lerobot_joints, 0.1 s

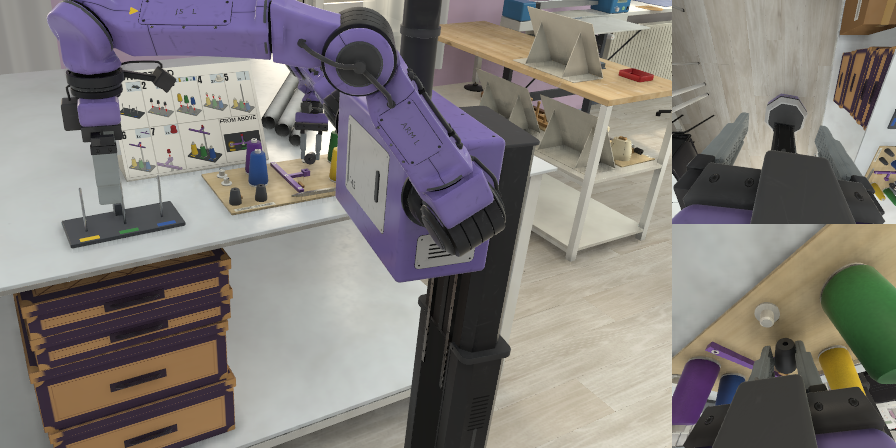R joints 144 76 -89 54 70 -99 23, 14 -734 926, 13 38 -92, -95 30 -2, 32. L joints 151 -4 19 63 28 -107 53, 554 113 1288, 0 0 -100, 0 -100 0, 94. Torso joints 824. Base. Camera 532 1013 1689, -29 -83 -48, -95 31 4
{"right_j1.pos": 144.1, "right_j2.pos": 75.9, "right_j3.pos": -89.4, "right_j4.pos": 53.6, "right_j5.pos": 70.4, "right_j6.pos": -98.8, "right_j7.pos": 23.1, "right_grip.pos": 34, "left_j1.pos": 150.6, "left_j2.pos": -3.8, "left_j3.pos": 18.8, "left_j4.pos": 62.7, "left_j5.pos": 28.2, "left_j6.pos": -107.1, "left_j7.pos": 52.6, "left_grip.pos": 100, "t1.pos": 823.7, "forward.pos": 0.0, "left.pos": 0.0, "turn_left.pos": 0.0}

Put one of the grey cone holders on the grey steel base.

{"right_j1.pos": 143.9, "right_j2.pos": 63.7, "right_j3.pos": -94.4, "right_j4.pos": 67.7, "right_j5.pos": 73.7, "right_j6.pos": -94.6, "right_j7.pos": 10.7, "right_grip.pos": 1, "left_j1.pos": 150.6, "left_j2.pos": -3.7, "left_j3.pos": 18.8, "left_j4.pos": 62.7, "left_j5.pos": 28.2, "left_j6.pos": -107.1, "left_j7.pos": 52.5, "left_grip.pos": 100, "t1.pos": 823.7, "forward.pos": 0.0, "left.pos": 0.0, "turn_left.pos": 0.0}
